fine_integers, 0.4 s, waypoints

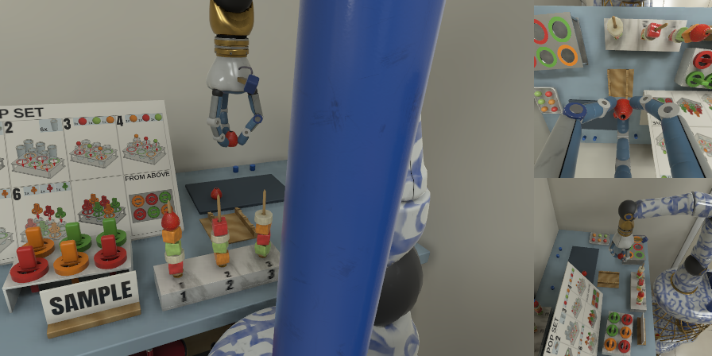R 444 18 236, 2 -1 -100, 49 87 0, 24, tips 0 -19 147, 17 10 147, -19 11 146. Base. Camera -178 248 438, 82 -41 -40, -43 -90 5
44448,1762,23554,7906,30214,-149,2382,0,-1900,14676,1674,978,14661,-1850,1062,14629,0,0,0

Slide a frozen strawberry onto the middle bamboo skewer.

33532,8071,22378,7927,30339,-163,902,0,-1559,14538,1232,703,14453,-1500,806,14502,-2,0,0
